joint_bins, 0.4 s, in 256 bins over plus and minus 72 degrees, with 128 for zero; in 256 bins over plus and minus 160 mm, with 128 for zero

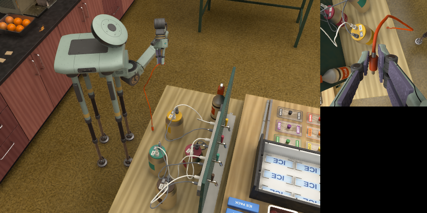R joints -45 108 24 105 40 106 37, 462 -124 470, -2 -55 -83, -74 57 -36, 15. Torso joints 544. Base. Camera 436 -1730 1822, 0 67 -75, 100 -5 -4

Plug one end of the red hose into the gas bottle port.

104 131 140 111 122 137 179 0 128 128 128 128
